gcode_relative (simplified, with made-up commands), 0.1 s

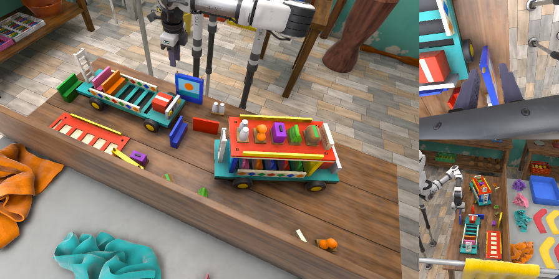R 525 -105 179, 0 -1 -100, -100 -1 0, 29. Base. Camera 1186 201 721, -56 -12 -82, -30 95 6

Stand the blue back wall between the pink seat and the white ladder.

G91 G1 X1.8 Y10.5 Z-0.9
